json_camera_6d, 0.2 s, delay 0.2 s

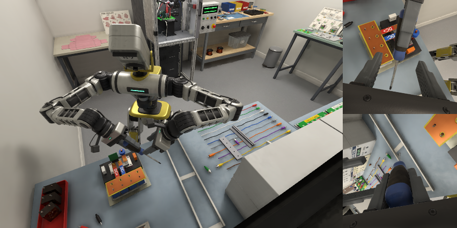R -156 139 689, 70 59 41, -70 45 55, 29. L -93 125 663, -66 48 58, 15 -68 72, 57. Base. Camera 807, 0 -72 -69
{"right": {"position": [-0.156, 0.139, 0.689], "rotation": [-0.139, 0.677, -0.723, -0.703, 0.447, 0.553], "gripper": 0.029}, "left": {"position": [-0.093, 0.125, 0.663], "rotation": [-0.738, -0.559, -0.377, 0.147, -0.679, 0.719], "gripper": 0.057}, "base": [0.000, 0.000, 0.000]}

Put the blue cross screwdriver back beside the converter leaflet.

{"right": {"position": [-0.156, 0.138, 0.689], "rotation": [-0.139, 0.677, -0.723, -0.703, 0.447, 0.554], "gripper": 0.000}, "left": {"position": [-0.097, 0.128, 0.666], "rotation": [-0.738, -0.559, -0.377, 0.147, -0.679, 0.719], "gripper": 0.057}, "base": [0.000, 0.000, 0.000]}
